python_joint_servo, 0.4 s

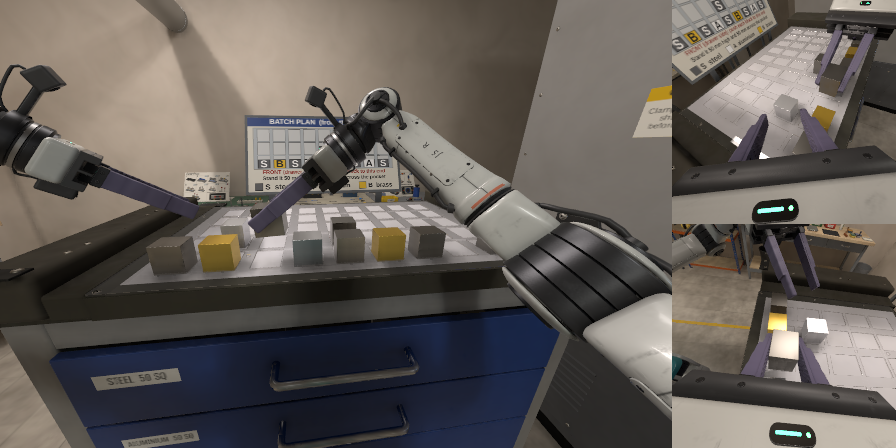R joints 101 -3 -50 41 -75 88 -43, 538 142 328, -6 77 -63, 100 9 1, 42. L joints 102 66 -61 88 -69 77 -15, 554 288 344, 58 -58 -57, -71 -71 0, 60. Torso joints 386. Base. Head 2 19. Camera 163 4 448, 95 3 -33, 3 -100 0
right.servo_j([1.764, -0.050, -0.877, 0.723, -1.313, 1.541, -0.748])
right.gripper.move(0.042)
left.servo_j([1.780, 1.148, -1.068, 1.536, -1.200, 1.341, -0.269])
left.gripper.move(0.060)
torso.move(0.386)
base.move(0.000, 0.000, 0.000)
head.move(0.028, 0.331)

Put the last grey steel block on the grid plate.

right.servo_j([1.664, -0.034, -0.899, 0.813, -1.316, 1.508, -0.788])
right.gripper.move(0.032)
left.servo_j([1.780, 1.150, -1.067, 1.540, -1.200, 1.340, -0.267])
head.move(0.026, 0.332)
